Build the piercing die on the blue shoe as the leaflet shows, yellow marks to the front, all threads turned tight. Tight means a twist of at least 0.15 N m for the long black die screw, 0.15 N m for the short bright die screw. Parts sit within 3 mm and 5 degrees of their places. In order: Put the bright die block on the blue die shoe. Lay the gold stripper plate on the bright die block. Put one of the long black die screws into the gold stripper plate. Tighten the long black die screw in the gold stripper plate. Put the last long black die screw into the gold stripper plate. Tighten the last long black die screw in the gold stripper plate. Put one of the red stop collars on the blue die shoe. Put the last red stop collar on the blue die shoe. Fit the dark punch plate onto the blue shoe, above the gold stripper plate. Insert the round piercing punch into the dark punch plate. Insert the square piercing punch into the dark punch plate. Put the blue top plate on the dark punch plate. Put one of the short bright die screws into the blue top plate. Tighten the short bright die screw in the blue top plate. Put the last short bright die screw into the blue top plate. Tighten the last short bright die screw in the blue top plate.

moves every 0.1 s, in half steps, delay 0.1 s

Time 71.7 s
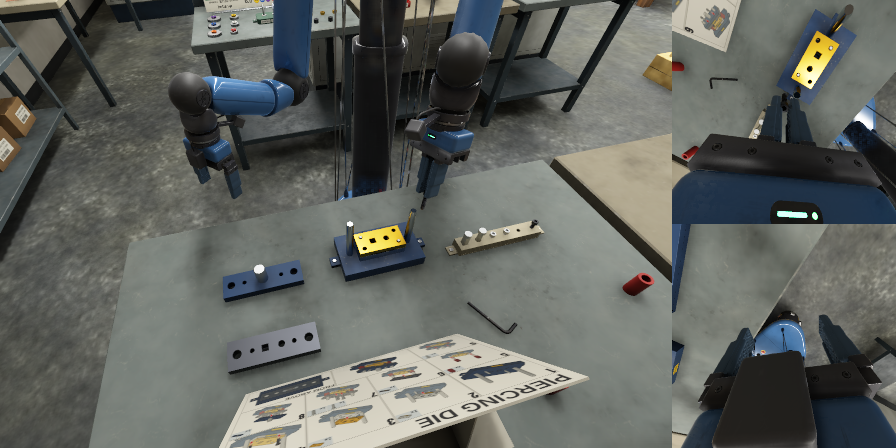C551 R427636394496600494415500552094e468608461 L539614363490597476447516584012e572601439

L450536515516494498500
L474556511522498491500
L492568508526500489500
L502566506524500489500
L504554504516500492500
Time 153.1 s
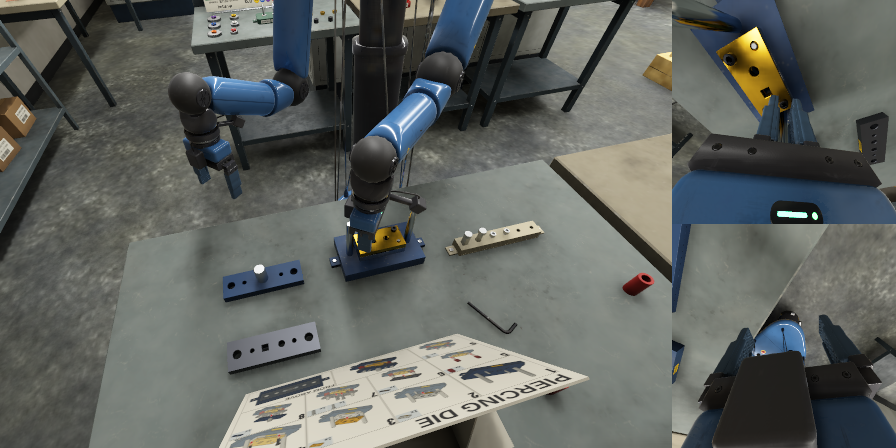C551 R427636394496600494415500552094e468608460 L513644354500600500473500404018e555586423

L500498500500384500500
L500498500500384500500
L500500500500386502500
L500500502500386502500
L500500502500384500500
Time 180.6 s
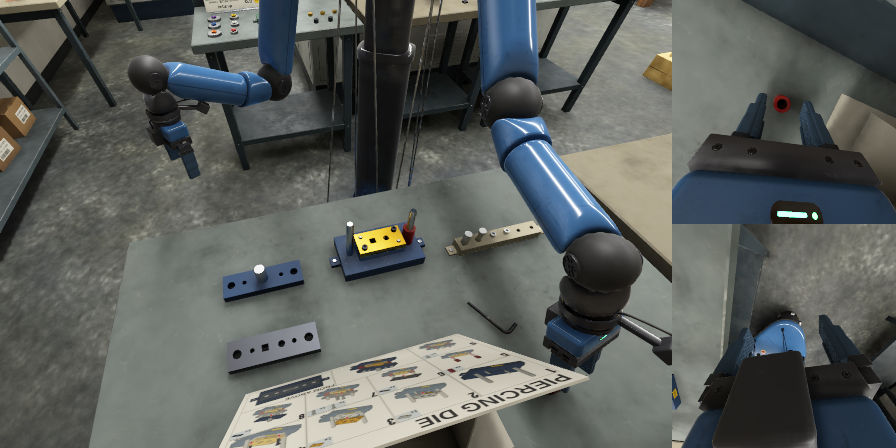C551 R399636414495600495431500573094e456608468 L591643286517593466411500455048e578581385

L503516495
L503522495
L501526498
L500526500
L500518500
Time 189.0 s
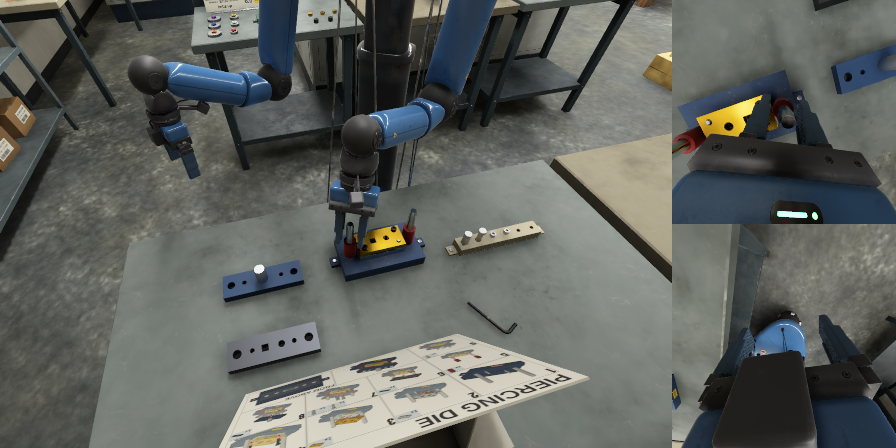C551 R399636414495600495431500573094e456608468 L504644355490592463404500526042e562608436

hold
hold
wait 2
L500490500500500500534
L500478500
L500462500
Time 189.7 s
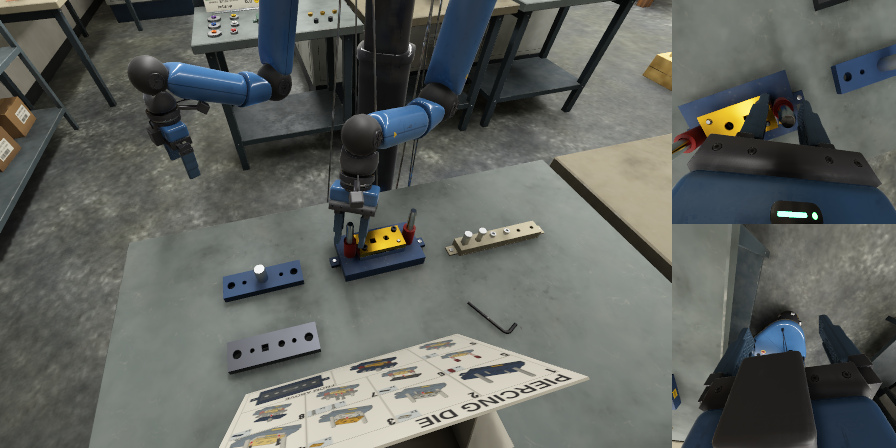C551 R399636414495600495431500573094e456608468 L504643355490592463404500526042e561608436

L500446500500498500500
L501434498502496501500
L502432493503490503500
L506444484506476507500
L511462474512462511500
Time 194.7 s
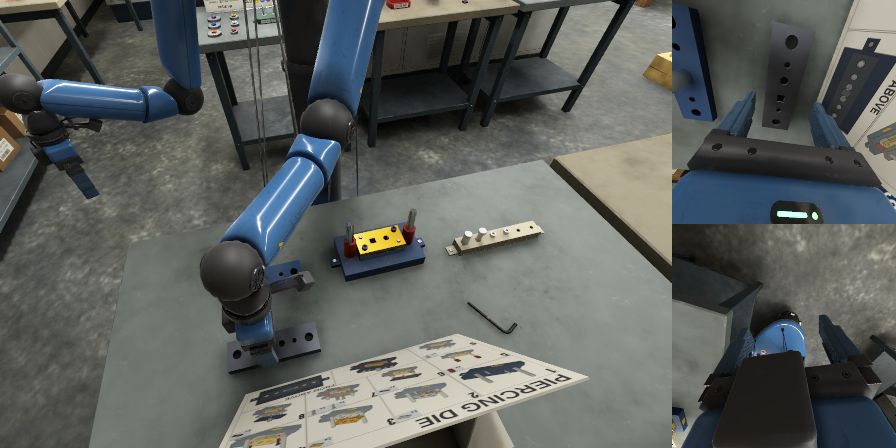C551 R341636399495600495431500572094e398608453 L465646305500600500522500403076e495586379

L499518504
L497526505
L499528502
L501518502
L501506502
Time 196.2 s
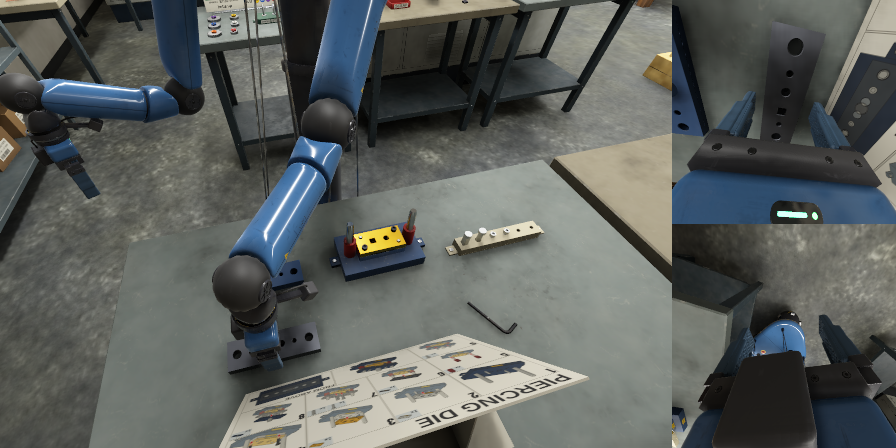C551 R342636399495600495431500572094e398608453 L466656305500600500522500403076e495585379

L500520500
L500510500
L500504500
hold
hold
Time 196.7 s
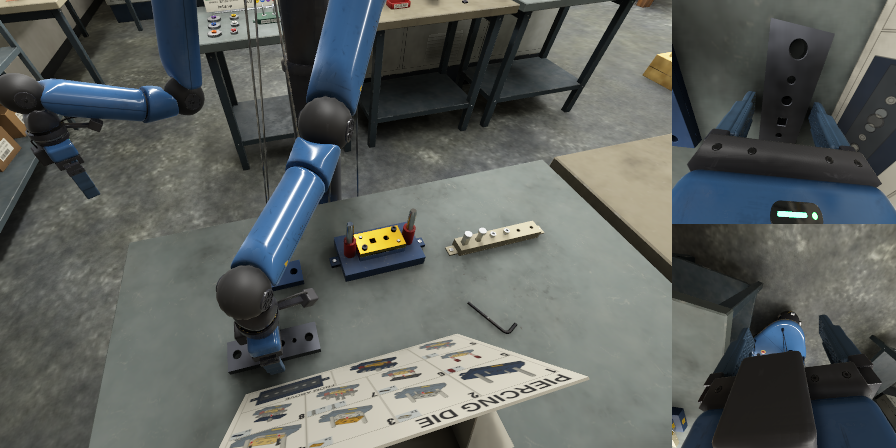C551 R342636399495600495431500572094e398608453 L466661305501600501522500403076e494584378

hold
L500500500500500500460
L500500500500500500460
L501498502500500500460
hold
L500500500
hold
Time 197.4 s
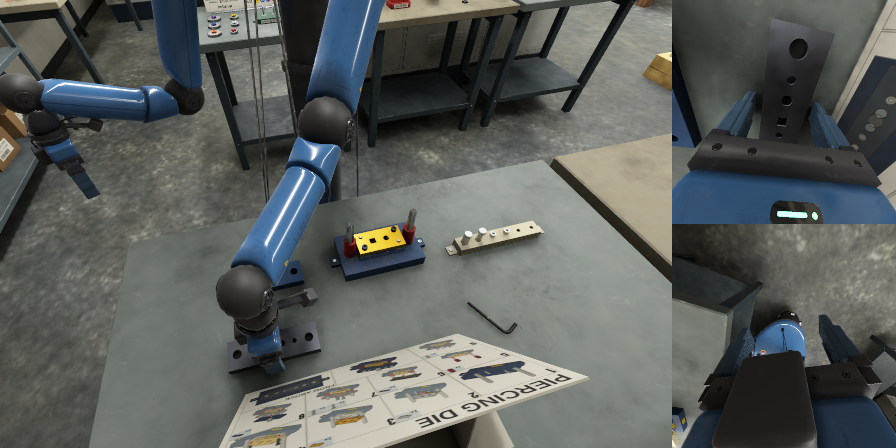C551 R342636399495600495431500572094e398608453 L466661306501600500522500403076e494584378

hold
L500500500500500500460
L502500499498500501460
L502500499498500501490
L502500499500500500490
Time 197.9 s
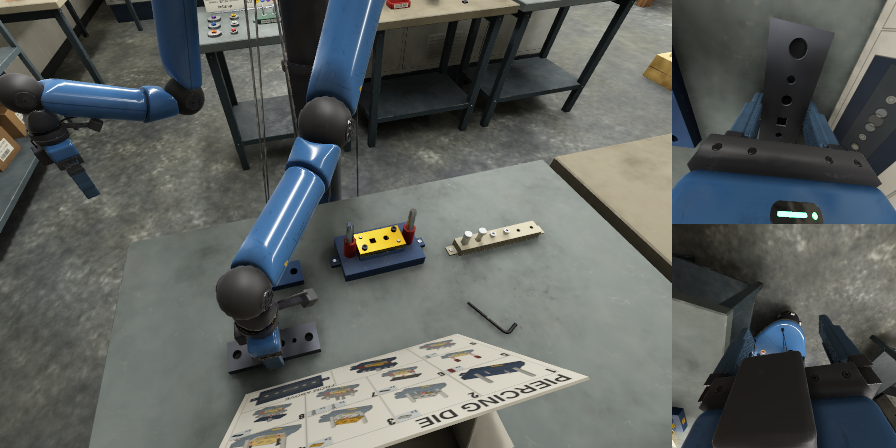C551 R342636399495600495431500572094e398608453 L465661305501600500522500402056e494584378

L500500500500500500490
hold
hold
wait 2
L502494499
L500488500
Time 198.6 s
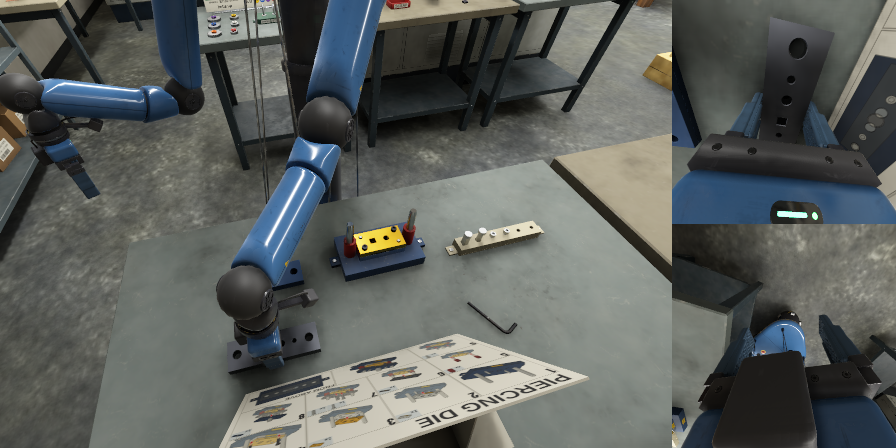C551 R342636399495600495431500572094e398608453 L465661305500600500522500402056e494584377

L498472501
L494452502500502500500
L481430508498506501500
L469414515498510501500
L454414522498514501500
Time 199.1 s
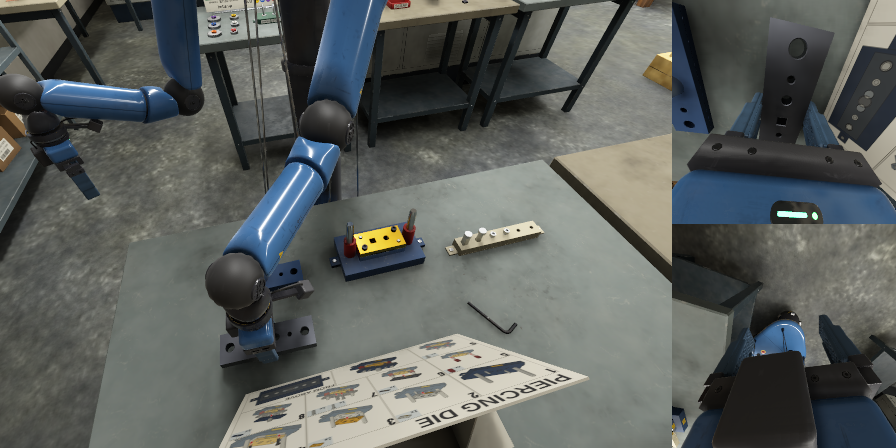C551 R342636399495600495431500572094e398608453 L463652307501600501519500402056e494586380

L439420526500518500500
L429430534500522500500
L424436539500524500500
L424440546500524500500
L424440548499524502500
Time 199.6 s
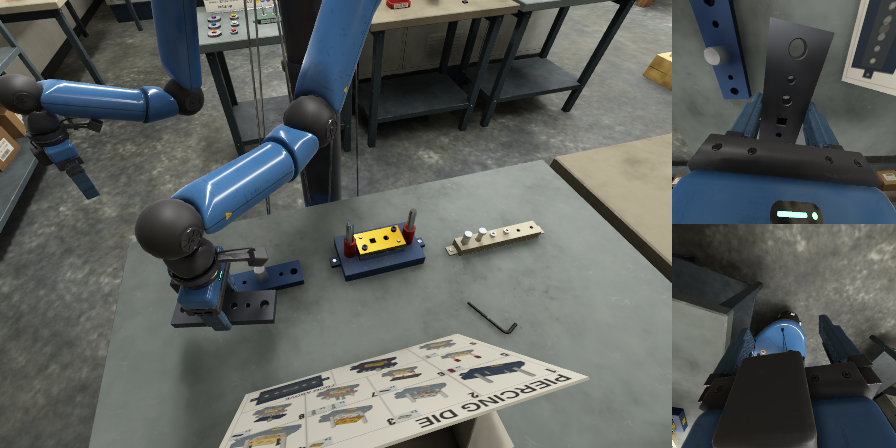C551 R342636399495600495431500572094e398608453 L443633317501600501497501400056e485585384

L426442551499526502500
L428444553500526500500
L438450550500522500500
L449456540500518500500
L467468529500512500500
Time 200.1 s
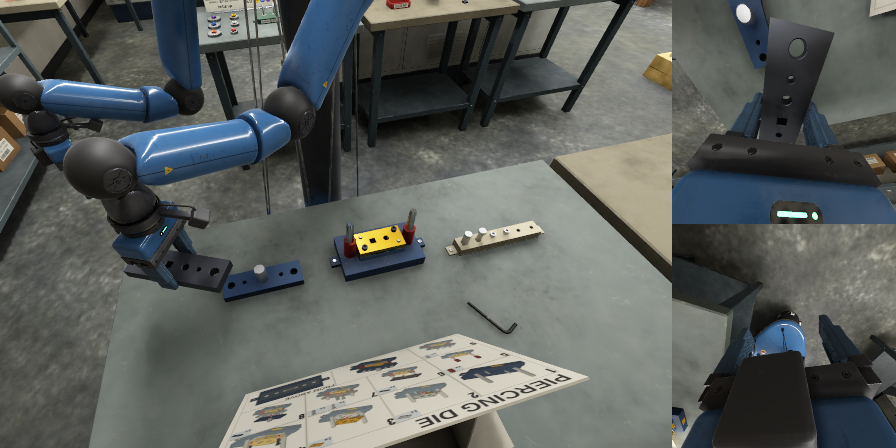C551 R341636399495600495431500572094e398608453 L425621330501600500475501403056e475583388

L482478518500506500500
L495486510
hold
hold
hold
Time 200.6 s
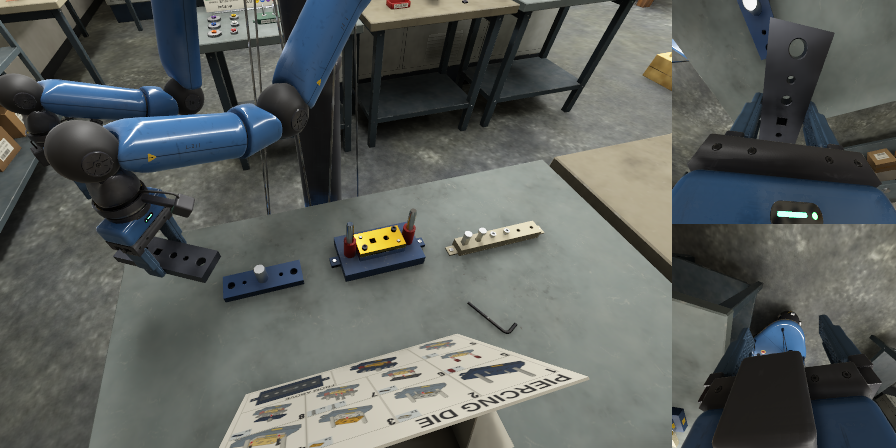C551 R342636399495600495431500572094e398608453 L422619332501600501472501404056e474583389

hold
L501488504
hold
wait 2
B499501503
B494503513
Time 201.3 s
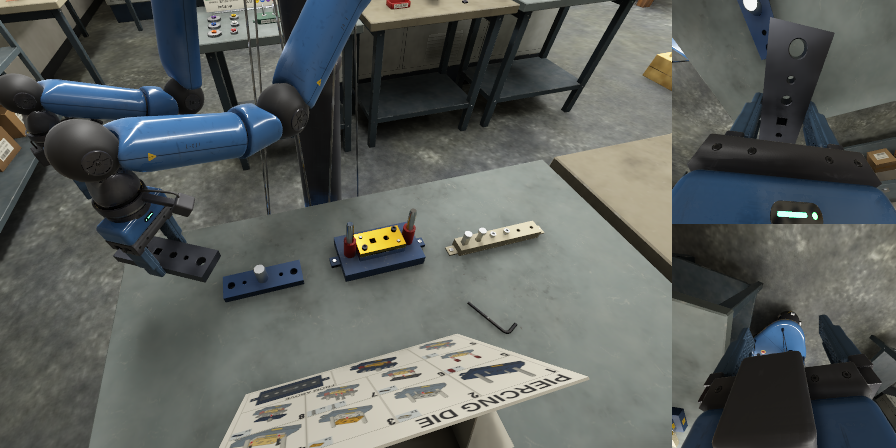C551 R342636399495600495431500572094e398608453 L423619332501600501473501404056e474583389

B486507528
L507488504499502502500 B479512542
B474515553
B470517562
B466518568
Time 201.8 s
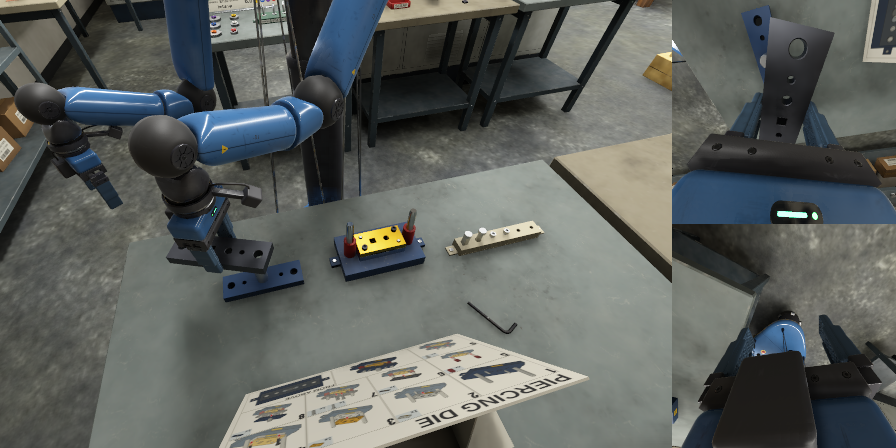C551 R361636389496600495421500562094e408608451 L451619334500600500486500401056e491583397

B465518571
B466517570
B468516566
B471515559
B476513550
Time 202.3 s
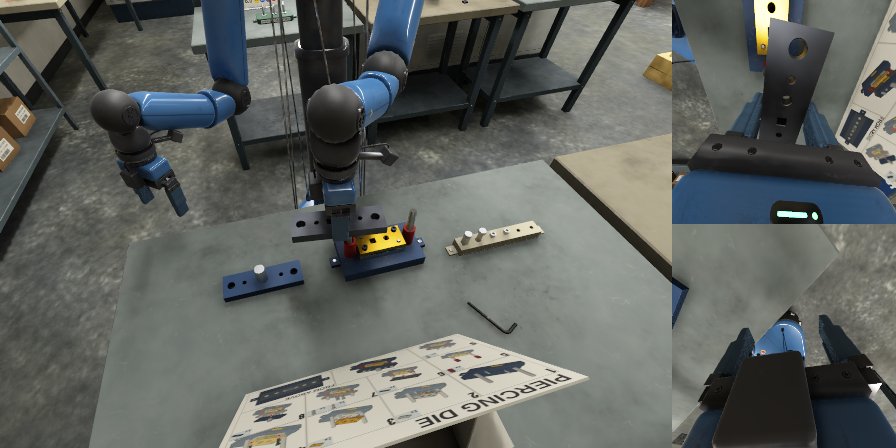C551 R401636379497600493408500539094e430608451 L503619350500600500513500401056e524583421

B482510538
B488507525
B495503511
hold
hold
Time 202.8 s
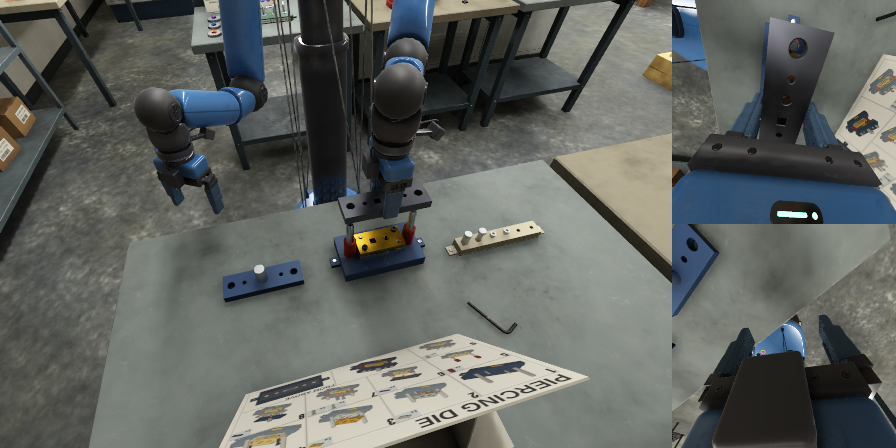C551 R417636379498600493404500529094e440608453 L521619360500600500523500403056e537583435

hold
hold
hold
hold
hold
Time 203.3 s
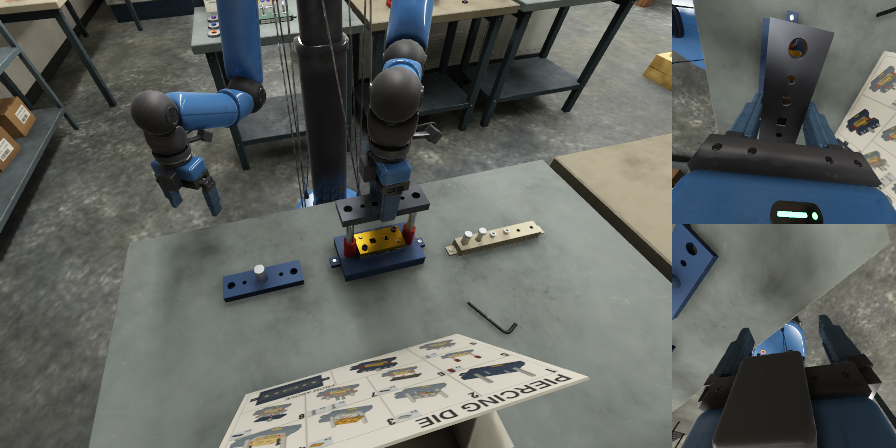C551 R417636378498600493404500529094e440608453 L521619360500600500523500403056e537583435

hold
hold
L500498502
L503504507
L504508509
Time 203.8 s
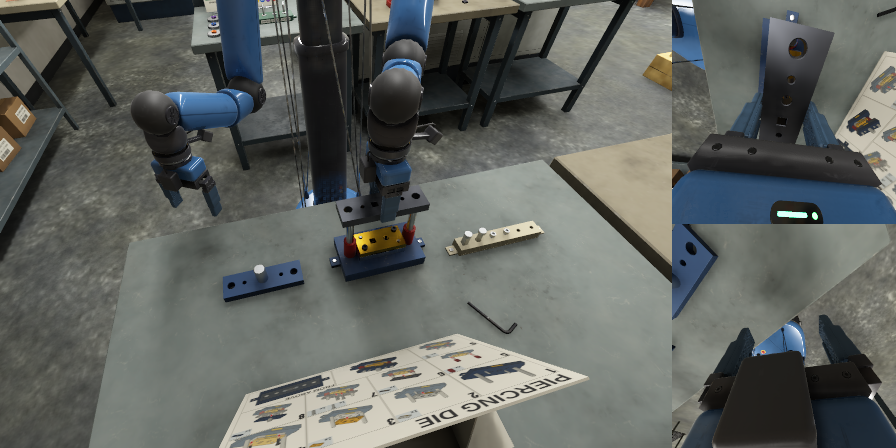C551 R417636378498600493404500529094e440608453 L521621360500600500523500403056e537584436

L503510507
L501510502
L500506502
L500498502
hold
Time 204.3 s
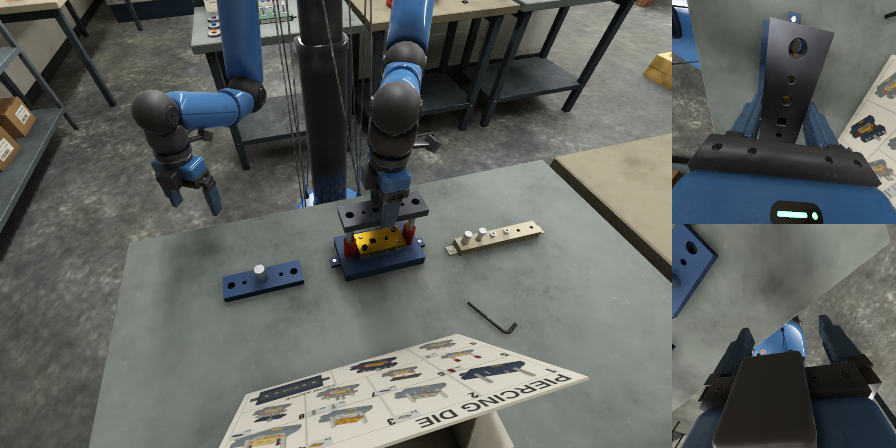C551 R417636378498600493404500529094e440608453 L521625360500600500523500403056e538585437

L500490502
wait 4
L499490504
hold
hold
hold
L501492502
L501494502
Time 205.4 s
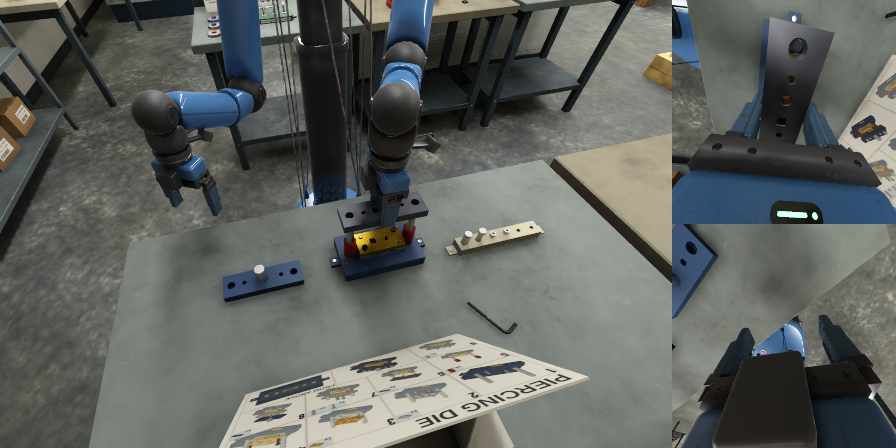C551 R417636378498600493404500529094e440608453 L521625361500600500523500403056e538585437

L501498504498498500500
L501500504
L501502504
L500504502
L500512502
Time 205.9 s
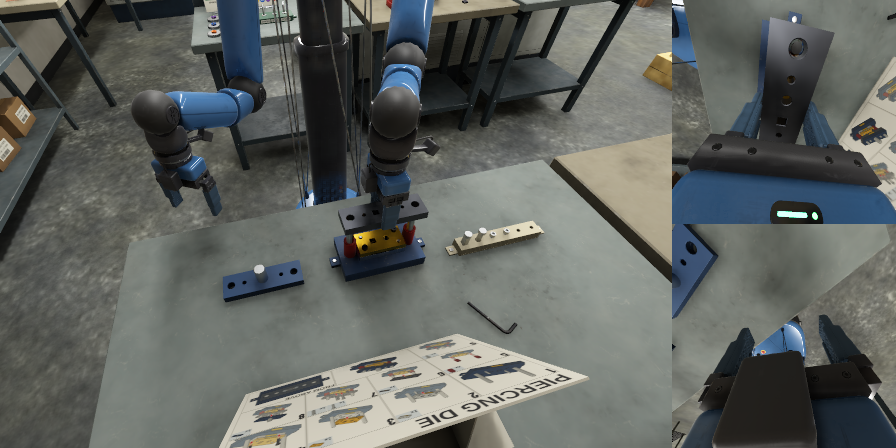C551 R417636378498600493404500529094e440608453 L522627361500600500524499403056e538586438

L500518502
L500524502
L500526502
L500526502
L500524502
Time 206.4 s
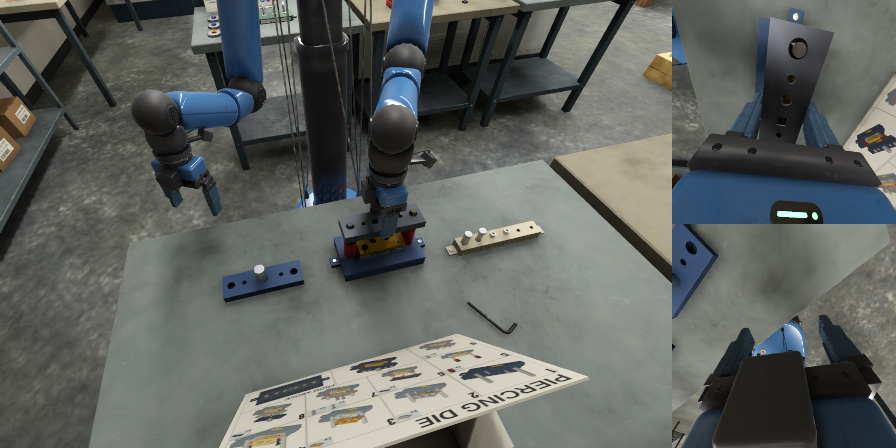C551 R417636378498600493404500529094e440608453 L521635361500600500523500403056e538587439

L500518502
L500514502
L500506502
L500498502
hold
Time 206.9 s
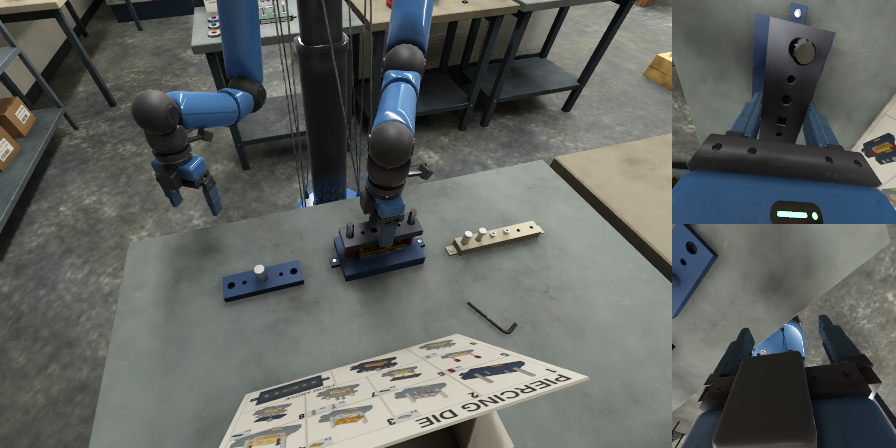C551 R417636378498600493404500529094e440608453 L521642361500600500523500403056e538587439

hold
L501502502500498500514
L501498502
hold
hold
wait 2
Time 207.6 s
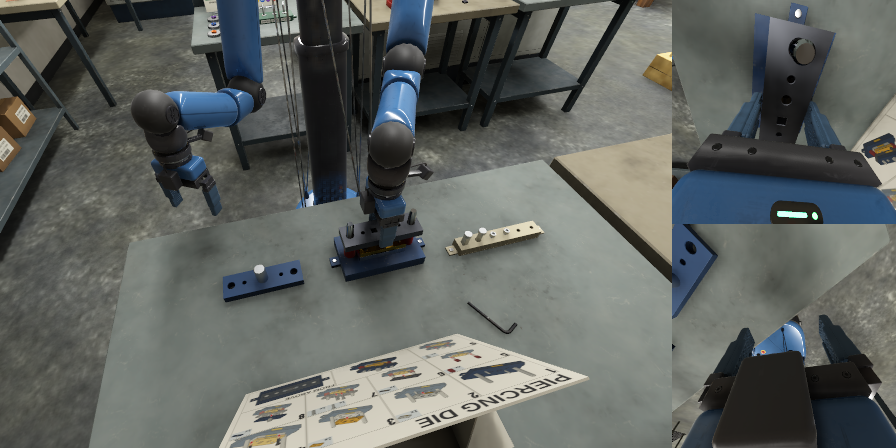C551 R417636378498600493404500529094e440608453 L522641361500600500524500403070e538587439

L500500502
hold
hold
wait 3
L500500500
L500500498
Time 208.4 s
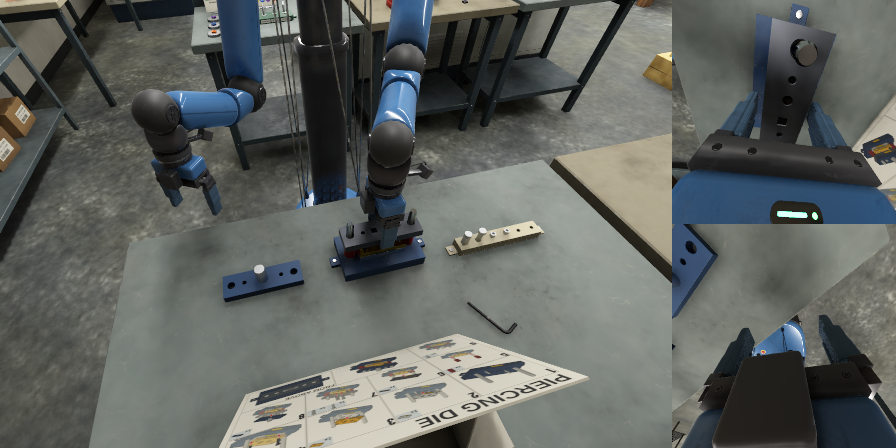C551 R417636378498600493404500529094e440608453 L522641361500600500524500403070e538587439

hold
hold
hold
L500490502500500500466
L500478502
L500460500
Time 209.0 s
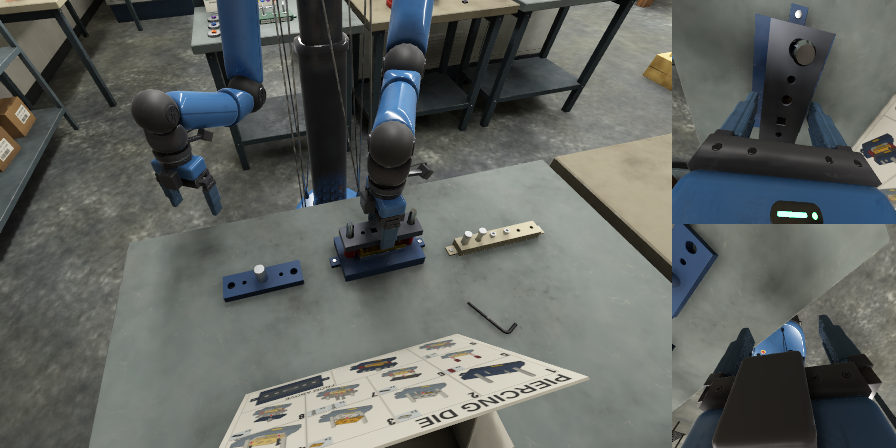C551 R417636378498600493404500529094e440608453 L522640361500600500524500403070e538587439

L502444500
L512438501
L525440498
L548454495
L569470495
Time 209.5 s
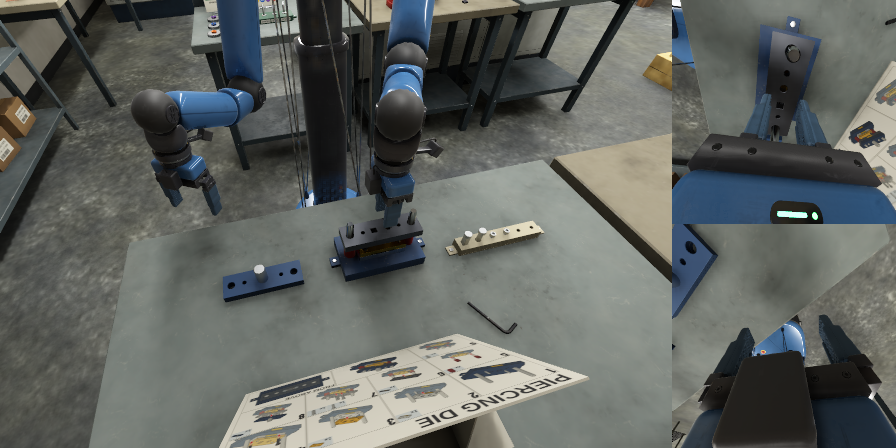C551 R417636378498600493404500529094e440608453 L524627361500600499524499403036e539586438

L587486498
L597496498
L600504501
L599506507
L596516512
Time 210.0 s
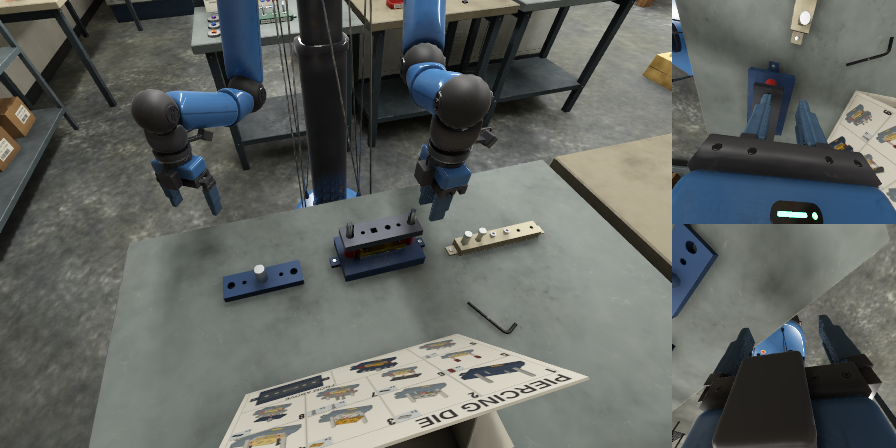C551 R417636378498600493404500529094e440608453 L548623360500600500524500403036e550586437

L591526515
L587538516
L581546515
L569550514
L551550512
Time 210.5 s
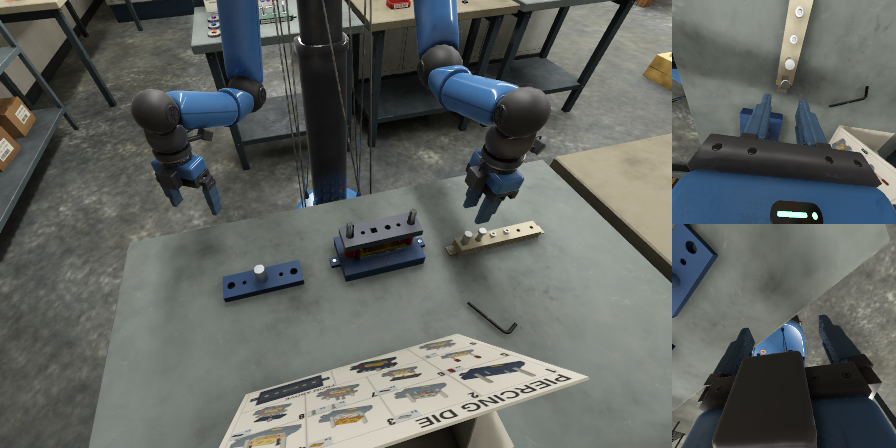C551 R417636378498600493404500529094e440608453 L575633364500600500524500403036e562590442

L529540507
L514528503
L506514501
L502506500
hold
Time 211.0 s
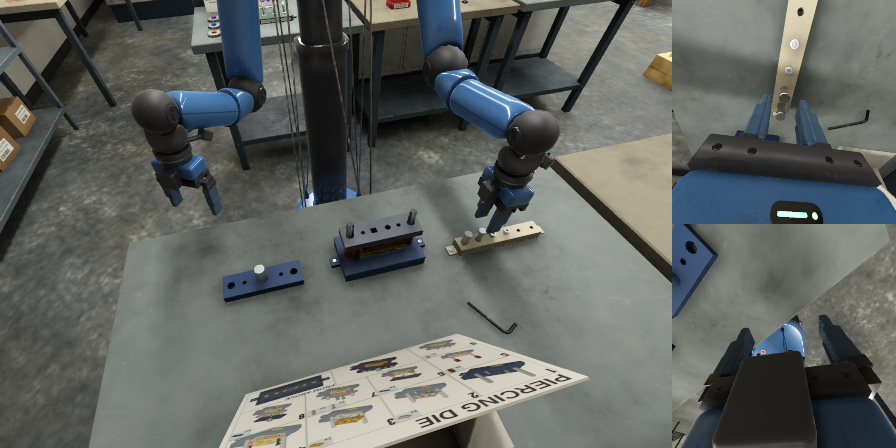C551 R417636378498600493404500529094e440608453 L581641365500600500524500403036e564591443

hold
hold
L500504502500502500500
L500512500
L500524500
L500530498
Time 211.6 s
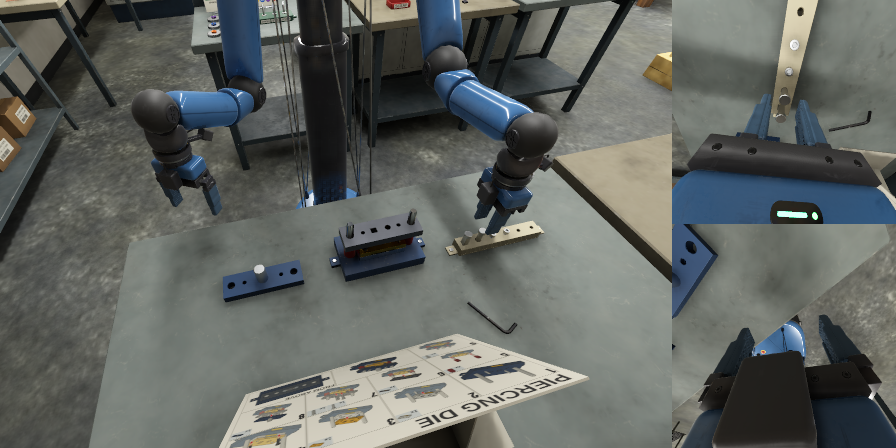C551 R417636378498600493404500529094e440608453 L581644365500600500523500403036e564591443

L500526500
L500516500
hold
hold
hold
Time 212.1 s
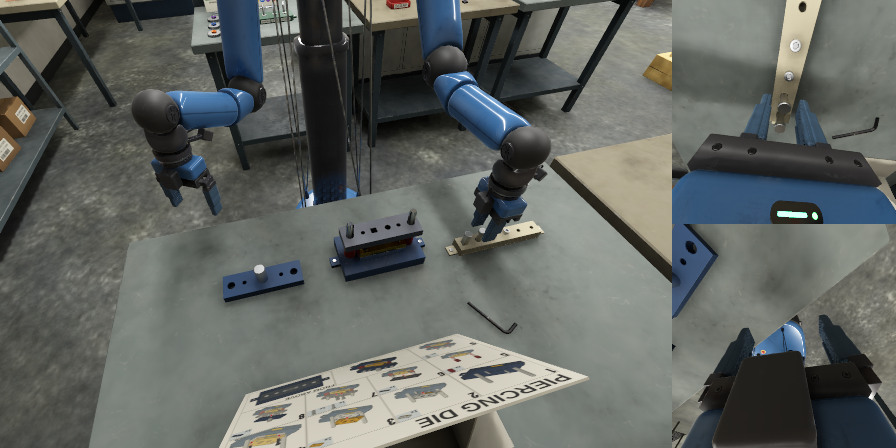C551 R417636378498600493404500529094e440608453 L581649365500600500523500403036e564591443

L500500500500500498464
hold
hold
hold
hold
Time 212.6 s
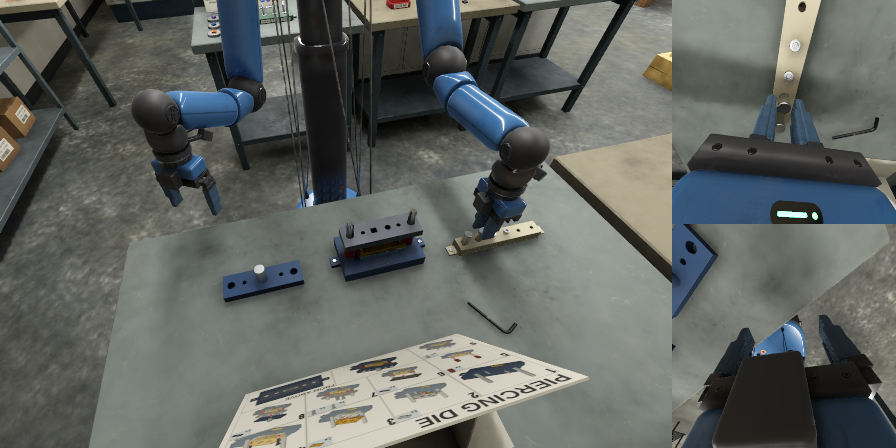C551 R417636378498600493404500529094e440608453 L581649365501600500523500403018e563591443

hold
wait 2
L500492502
L500484502
L500470500
L500456500
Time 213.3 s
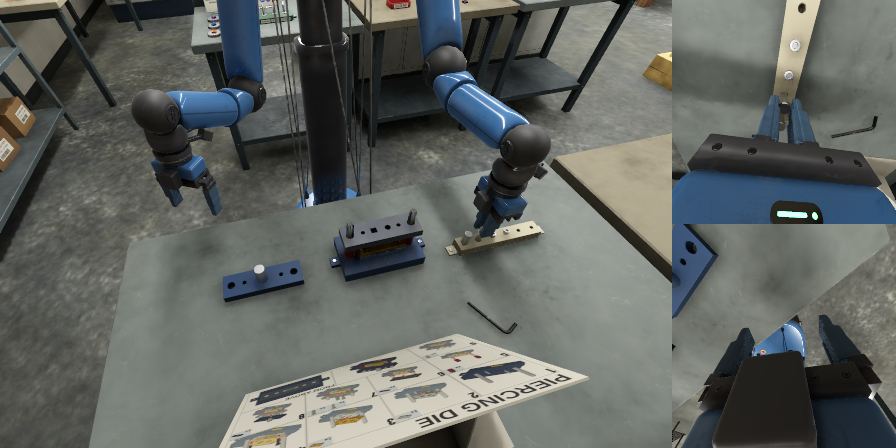C551 R417636378498600493404500529094e440608453 L581646365501600500523500403017e563591443

L496438499
L490426500
L472424496
L455428492
L435432487496500501500
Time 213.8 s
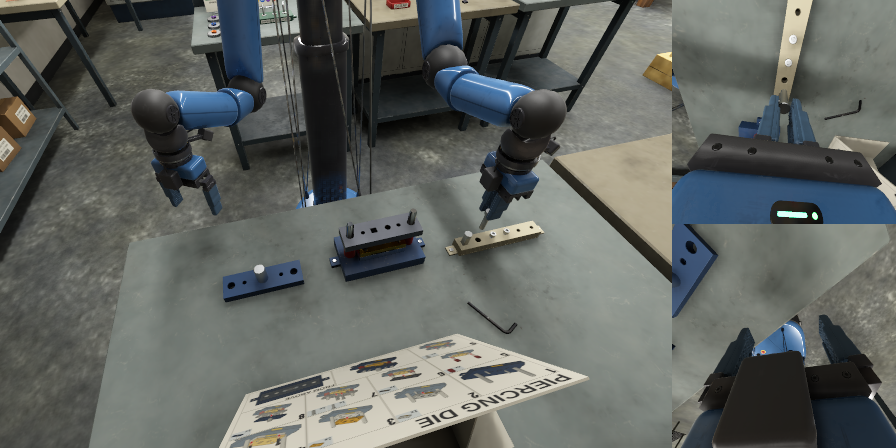C551 R417636378498600493404500529094e440608453 L578630365501600500523499403017e562590442

L421438486489500502500
L413444484484500500500
L409450485482500500500
L404462490485500503500
L400476495491500504500
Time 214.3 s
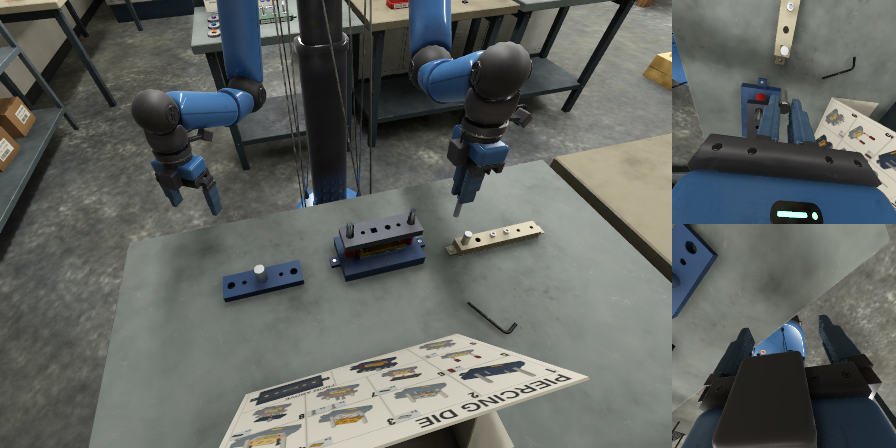C551 R417636378498600493404500529094e440608453 L557614360501599488523488403017e553589440

L399490501
L403502504503502503500
L417518505510502502500
L439532506516500502500
L466542506519500498500
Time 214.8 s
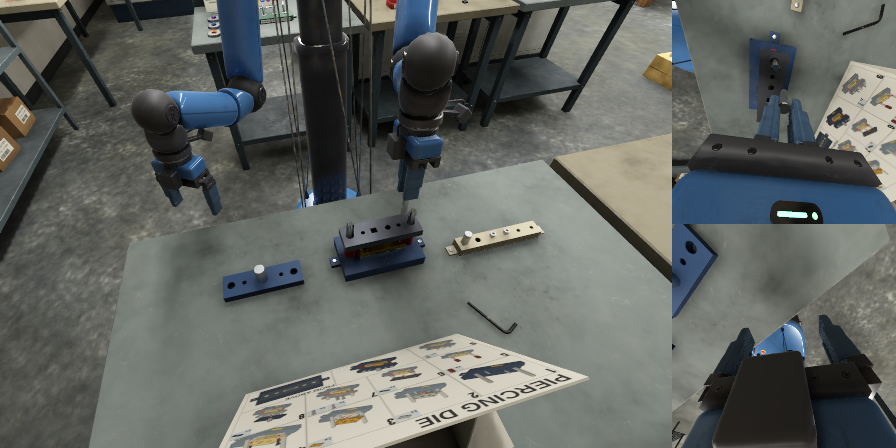C551 R417636378498600493404500529094e440608453 L528613361499599490523490403017e541587439

L486546507517500498500
L497536503511500498500
L500522500
L500510500
L501504502
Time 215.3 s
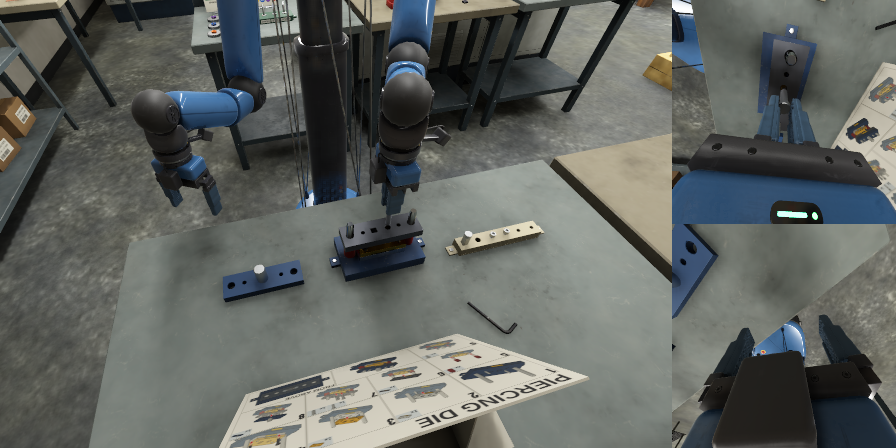C551 R417636378498600493404500529094e440608453 L525623362501600500523500403017e539586437

hold
L500500500
hold
hold
hold
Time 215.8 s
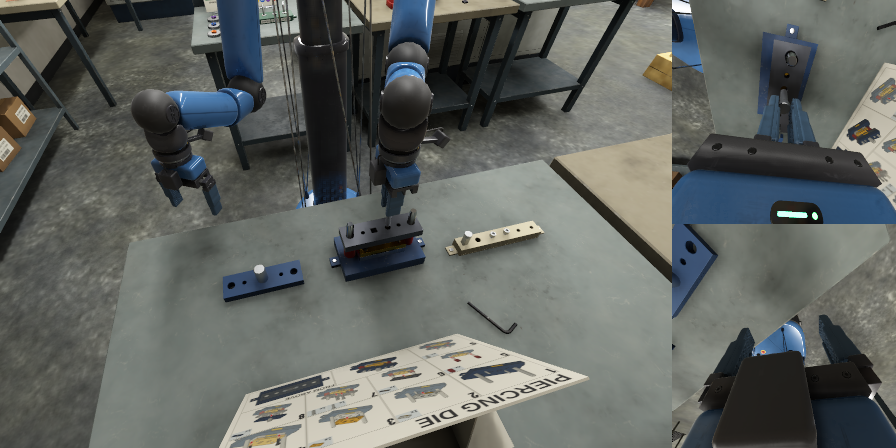C551 R417636378498600493404500529094e440608453 L525623362501600500523500403017e539586438

hold
L502502500
L502506500
L502510500500498500500
L502510500
L500510502
L500508502
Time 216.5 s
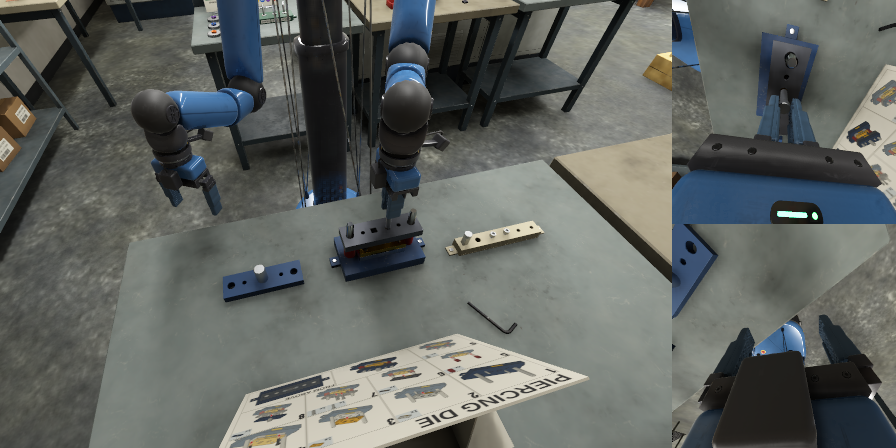C551 R417636378498600493404500529094e440608453 L526626362501600500524500403017e540587438

hold
L500502500
hold
hold
hold
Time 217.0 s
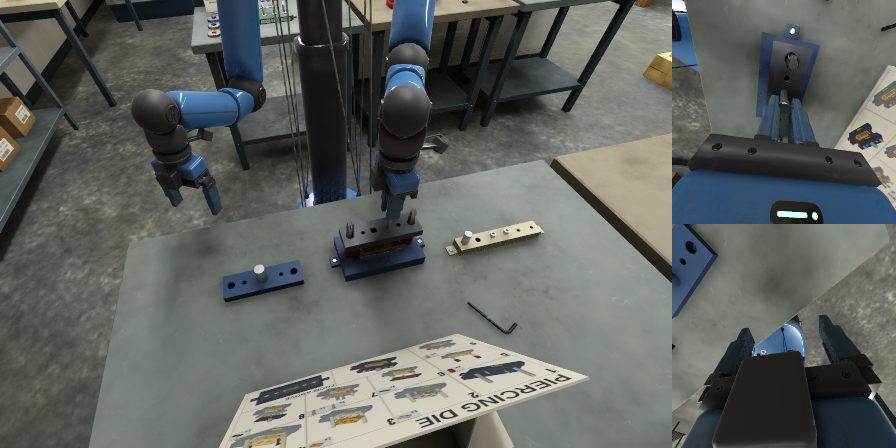C551 R417636378498600493404500529094e440608453 L526627362501600500524500403017e540587438

L500504500
L500512500
L500522500
L500528500
L500532500
L500532502
